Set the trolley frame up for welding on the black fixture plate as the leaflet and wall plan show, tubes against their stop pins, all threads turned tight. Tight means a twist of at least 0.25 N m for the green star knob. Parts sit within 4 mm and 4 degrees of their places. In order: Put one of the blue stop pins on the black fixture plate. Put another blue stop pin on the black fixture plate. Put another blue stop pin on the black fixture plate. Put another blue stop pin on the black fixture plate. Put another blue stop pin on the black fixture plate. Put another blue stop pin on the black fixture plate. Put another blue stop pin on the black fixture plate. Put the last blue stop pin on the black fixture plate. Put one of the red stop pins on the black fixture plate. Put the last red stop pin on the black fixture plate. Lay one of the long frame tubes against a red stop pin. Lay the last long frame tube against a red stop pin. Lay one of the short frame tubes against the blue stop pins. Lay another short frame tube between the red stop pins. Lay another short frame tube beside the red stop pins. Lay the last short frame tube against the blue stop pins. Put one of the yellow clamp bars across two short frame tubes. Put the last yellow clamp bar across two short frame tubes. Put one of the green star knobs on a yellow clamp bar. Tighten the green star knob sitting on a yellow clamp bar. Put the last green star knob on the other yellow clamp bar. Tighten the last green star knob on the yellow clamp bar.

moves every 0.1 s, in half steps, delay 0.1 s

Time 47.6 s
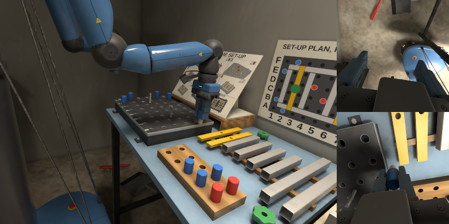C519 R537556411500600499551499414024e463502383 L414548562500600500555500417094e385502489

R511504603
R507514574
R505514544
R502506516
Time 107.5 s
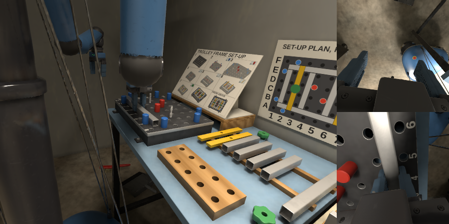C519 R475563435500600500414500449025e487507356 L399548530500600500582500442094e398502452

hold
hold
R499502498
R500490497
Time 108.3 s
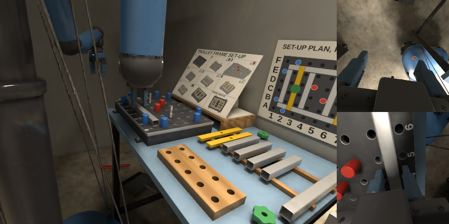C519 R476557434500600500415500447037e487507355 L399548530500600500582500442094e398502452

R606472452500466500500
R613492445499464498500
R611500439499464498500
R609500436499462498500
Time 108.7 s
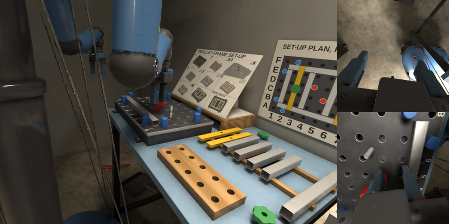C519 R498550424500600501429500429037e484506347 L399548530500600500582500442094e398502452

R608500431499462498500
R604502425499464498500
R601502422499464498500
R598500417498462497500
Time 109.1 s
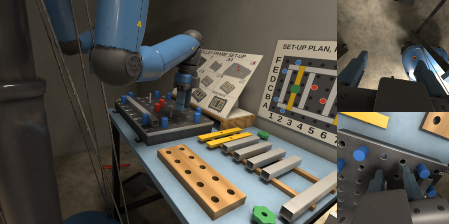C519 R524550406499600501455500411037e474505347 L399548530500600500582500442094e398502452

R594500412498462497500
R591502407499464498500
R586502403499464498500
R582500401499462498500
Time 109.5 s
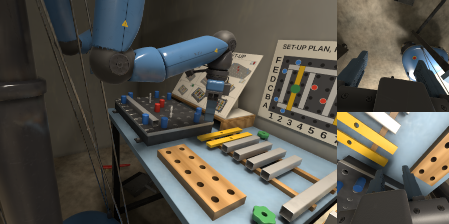C519 R542550389499600501478501402037e473506353 L399548530500600500582500442094e398502452

R575500396499462498500
R573500393498464497500
R568500389496464498500
R563500385497462500500
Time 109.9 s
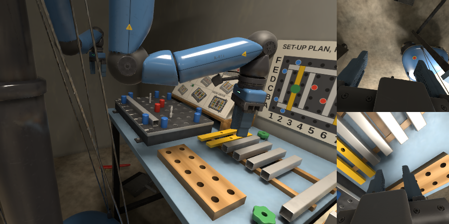C519 R559550367500600501506501400037e481507360 L399548530500600500582500442094e398502452

R557500384497462500500
R553504382497464500500
R547510382499464498500
R540520395499468498500
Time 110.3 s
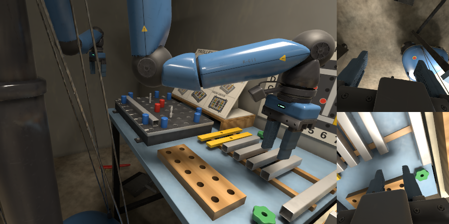C519 R573551339499600501537501407037e498506357 L399548530500600500582500442094e398502452

R526534427497478500500
R513538461497488500500
R505522484
hold
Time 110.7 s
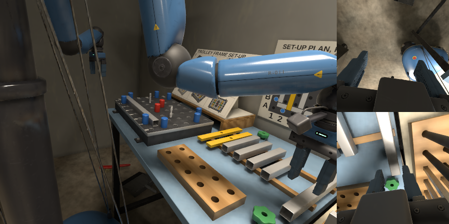C519 R577557325499600501550501413037e503505354 L399547530500600500582500442094e398502452

hold
hold
R517502510
R536504523
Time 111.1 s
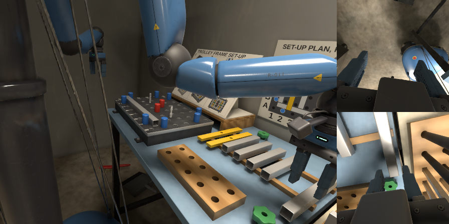C519 R577557325500600500550500414037e503505354 L399548530500600500582500442094e398502452

R559504537
R574508548
R579514551
R577522548
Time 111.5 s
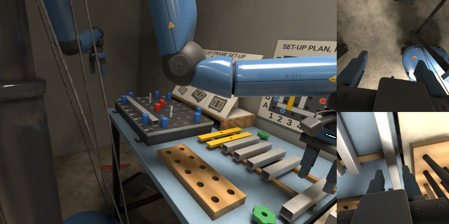C519 R592559334500600500550500414037e516502353 L399548530500600500582500442094e398502452

R561540537502498499500
R540556525
R519552513
R505538504
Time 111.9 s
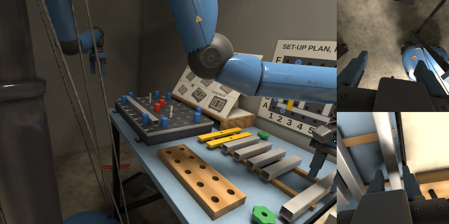C519 R604569342499600500551500414037e526498354 L399548530500600500582500442094e399502452

R499520498
R499506498
hold
hold
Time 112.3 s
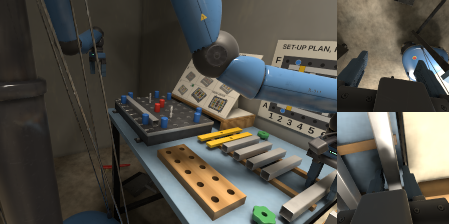C519 R604573342500600500551500414037e527498354 L399548530500600500582500442094e398502452

R500498500500500500477
hold
hold
hold
hold
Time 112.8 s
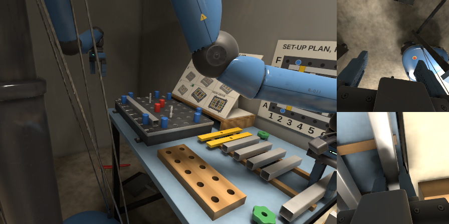C519 R604573342500600500551500414025e527498354 L399548530500600500582500442094e398502452

hold
R500498500
R500484500
R500466500
R497442502
R490422507
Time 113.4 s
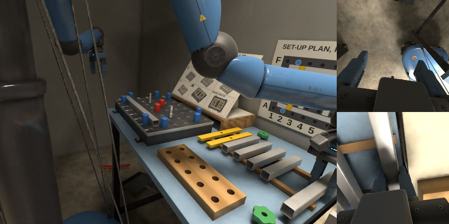C519 R604570342500600500551500414025e526498354 L399548530500600500582500442094e398502452

R477410516
R463408527
R446422542
R433440554500496500500
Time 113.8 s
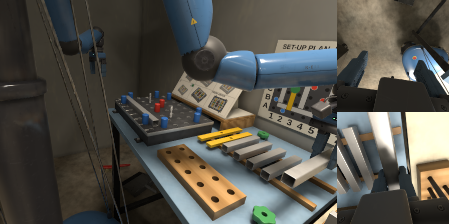C519 R598550346500600500551500414025e517502357 L399548530500600500582500442094e398502452

R425460564500484500500
R422474569500472500500
R421488572500464503500
R422496574500460503500
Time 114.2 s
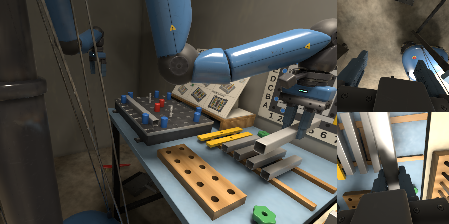C519 R581542361501600500563499423025e503506361 L399548530500600500582500442094e398502452

R424498575500460500500
R425498577502460499500
R427498580501460502500
R430498581501460502500
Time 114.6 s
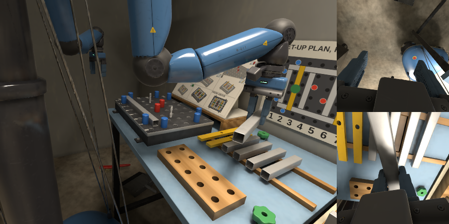C519 R567542375501600499582499442025e492507361 L399548530500600500582500442094e398502452

R431500582501460502500
R433500585501460502500
R437498587500460500500
R437498587500460500500
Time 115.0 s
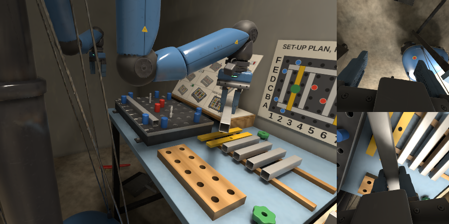C519 R550542396500600499596500473025e484507358 L399548530500600500582500442094e399502452

R439498589501460502500
R443498591501460502500
R447498593503460500500
R448498595503460500500
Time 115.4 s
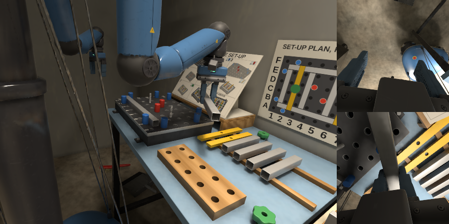C519 R539542413500600499600500500025e486507359 L399548530500600500582500442094e399502452

R449498596501458502500
R452498597501458502500
R454498597501460502500
R456498599500462500500
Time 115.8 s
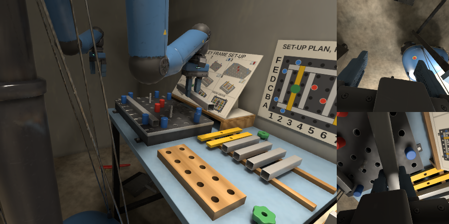C519 R528542434500600499595500531025e491507367 L399548530500600500582500442094e399502452

R459506597502472499500
R464520590503486500500
R474552563501494502500
R486580532
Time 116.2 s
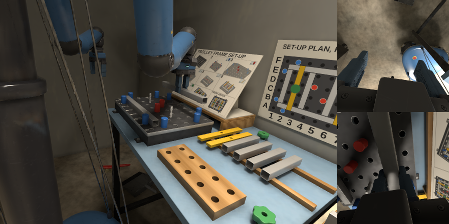C519 R519545455500600499587500550025e494504381 L399548530500600500582500442094e399502452

R495578511
R500558503
R499530498
hold
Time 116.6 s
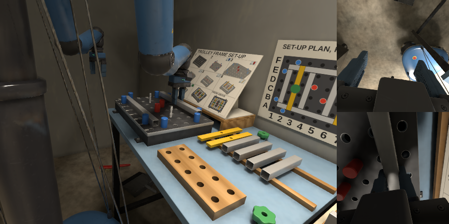C519 R518562459500600499586501550025e494504383 L399548530500600500582500442094e399502452

R498496501
hold
hold
hold
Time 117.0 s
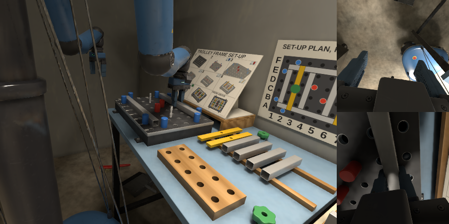C519 R517562459500600500586500550025e494504383 L399548530500600500582500442094e399502452

R500498500
R501500502
R502502503
R504500505
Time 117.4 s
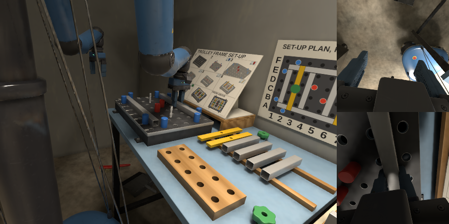C519 R518563459500600499586500550025e494504383 L399548530500600500582500442094e398502452

R505498504
R504498502
R503502500
R503504500
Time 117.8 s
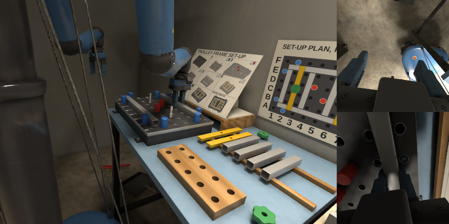C519 R518563460500600500586500551025e494504384 L399548530500600500582500442094e398502452

hold
R503504500
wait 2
R501498502500500500500
hold
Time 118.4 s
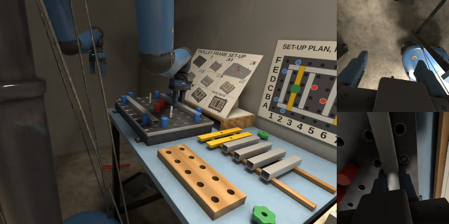C519 R518563460500600500586500551025e494504384 L399548530500600500582500442094e398502451

hold
hold
R500496500
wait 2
R500498500
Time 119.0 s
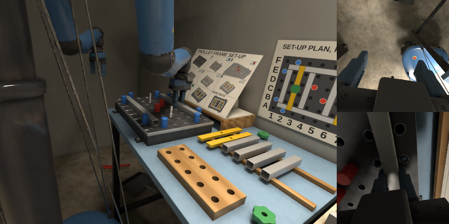C519 R518563460500600500586500551025e494504384 L399548530500600500582500442094e399502452

R500500500500500500512
R502502499
R504504499
R504506499
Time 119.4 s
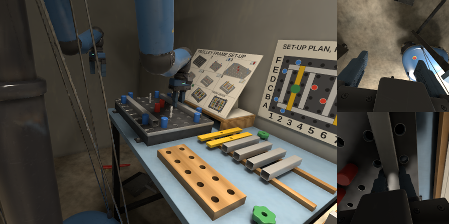C519 R518563460500600500586500551025e494504384 L399548530500600500582500442094e399502452

R502504499500500500500
hold
R499494498
R499470498
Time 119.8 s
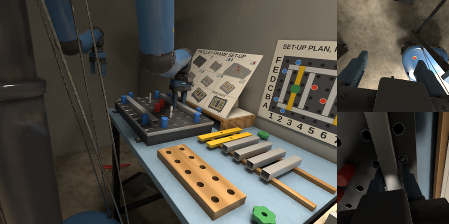C519 R519564460500600500586500551037e494504384 L399548530500600500582500442094e399502452

R504448492500504500500
R521434468500522500500
R540434436500540500500
R555458413500554500500
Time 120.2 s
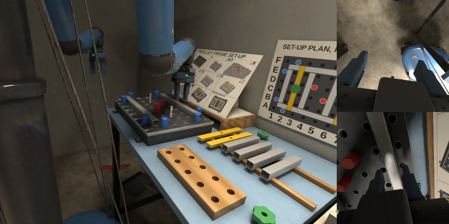C519 R522552455500600500591500541037e494504382 L399548530500600500582500442094e398502452

R565482399500562500500
R568494393498566501500
R567500395497566500500
R565502396499566498500
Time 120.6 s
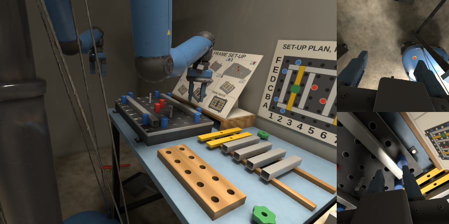C519 R536548433499600501600501495037e493506370 L399548530500600500582500442094e399502452

R567500395499566498500
R567500395497566500500
R567502395497566500500
R568502393499566498500
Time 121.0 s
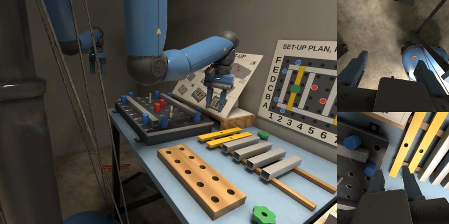C519 R552548408500600500581500442037e489507362 L399548530500600500582500442094e398502452

R565500399499564498500
R552500418500552500500
R535502443500536500500
R518502470497518500500
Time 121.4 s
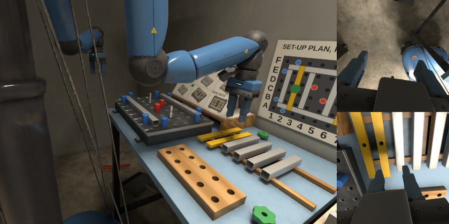C519 R563548391500600501555501417037e491507362 L399548530500600500582500442094e398502452

R506500491
hold
hold
R516508508
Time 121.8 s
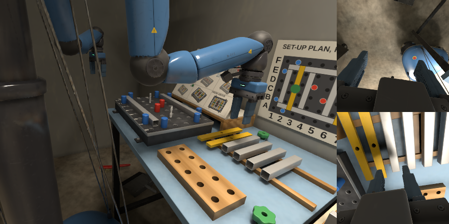C519 R564548389500600500551500414037e491507362 L399548530500600500582500442094e398502452

R532522516
R539548519
R539570519
R524582512502502499500
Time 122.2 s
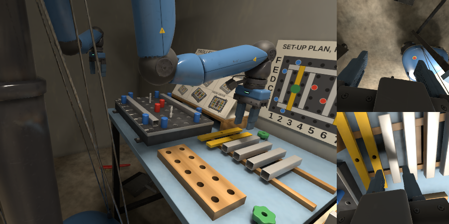C519 R572558392499600499551500414037e498506364 L399548530500600500582500442094e398502452

R511580505
R503562500
R499540498
R497520500
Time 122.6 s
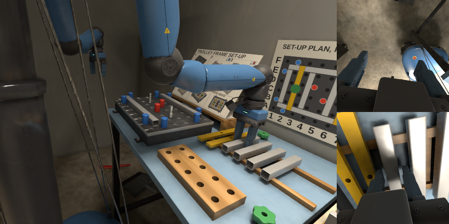C519 R573572393500600500551500414037e499506365 L399548530500600500582500442094e399502452

hold
R500500500
hold
R500500500500500500477
hold
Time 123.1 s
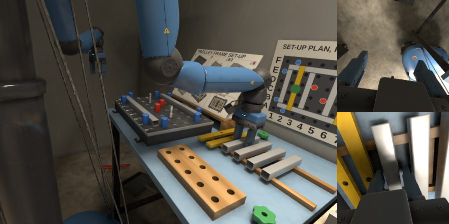C519 R573573393500600500551500414037e499506365 L399548530500600500582500442094e398502452

hold
hold
hold
hold
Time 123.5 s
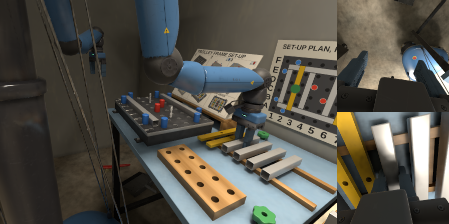C519 R573573393500600500551500414025e499506365 L399548530500600500582500442094e398502452

R500496500
R500484500
R500466500
R491440504
R478422514
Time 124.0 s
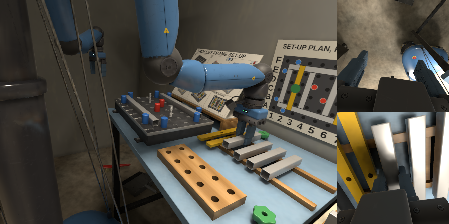C519 R573568393500600500551500414025e499506365 L399548530500600500582500442094e398502452

R454416531
R429420549
R411438562
R402458569
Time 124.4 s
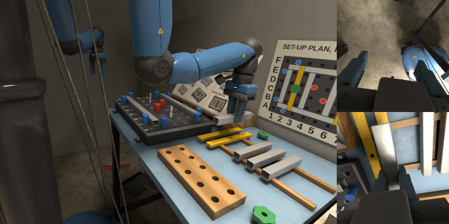C519 R561550402501600500550500414025e493507364 L399548530500600500582500442094e399502452

R400472573
R399482576
R400490580
R401496582
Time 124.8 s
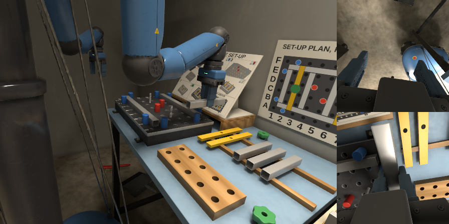C519 R539545418501600500551499414025e487507361 L399548530500600500582500442094e398502452

R402498583
R403500585
R406500588
R407500590
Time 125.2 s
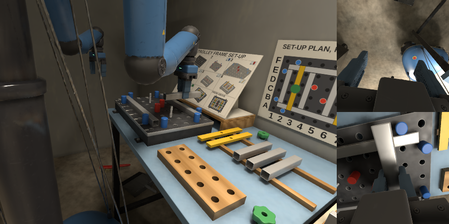C519 R515545439501600500551499414025e489507367 L399548530500600500582500442094e399502452

R408500591
R408500591
R409500593
R412504596
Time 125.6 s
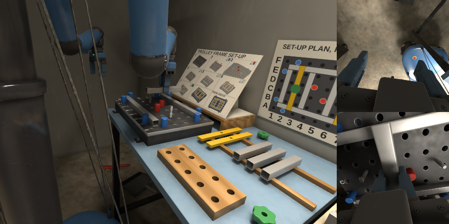C519 R498545456501600500551499414025e489506377 L399548530500600500582500442094e399502452

R416518595
R425532587
R447544560
R472548533
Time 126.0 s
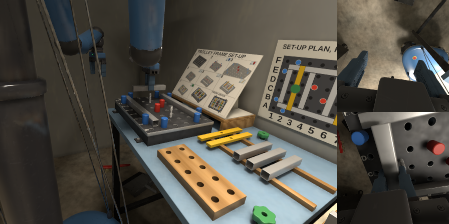C519 R480552477501600499551499414025e484499397 L399548530500600500582500442094e399502452

R489532513
hold
hold
hold
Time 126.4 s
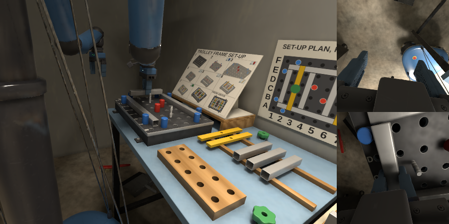C519 R478556478500600500551500414025e484499399 L399548530500600500582500442094e398502452

hold
R500502500
R500504500500498500500
R500506500
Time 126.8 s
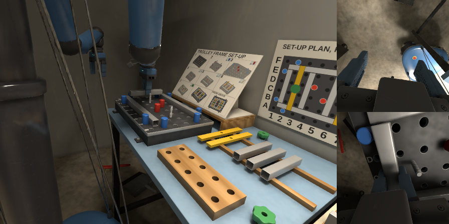C519 R478557478500600500551500414025e484499399 L399548530500600500582500442094e399502452

R500508500
R500508500
R498508501
R498508501
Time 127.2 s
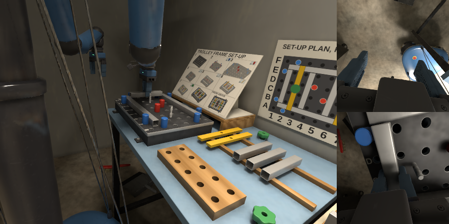C519 R479559479500600500551500414025e484499399 L399548530500600500582500442094e398502452

R498508501
R500510500
R500510500
R500508500
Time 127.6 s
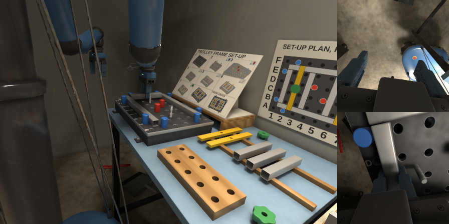C519 R478562479500600500551500414025e484498399 L399548530500600500582500442094e398502452

R498508501
R498506501
R497502502
R498502504
